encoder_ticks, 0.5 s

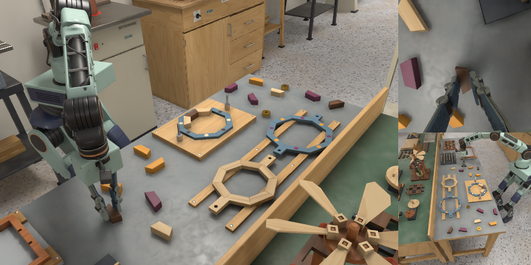R joints 34 59 -20 58 18 66 -29, 501 -452 34, -1 -1 -100, -39 -92 1, 23. Torso joints 358. Base. Camera 973 -901 662, -35 75 -56, 92 39 -5
2437,2722,1822,2706,2252,2794,1718,23,358,0,0,2048

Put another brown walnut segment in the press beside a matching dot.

2331,2593,1814,2856,2229,2777,1782,12,358,0,0,2048
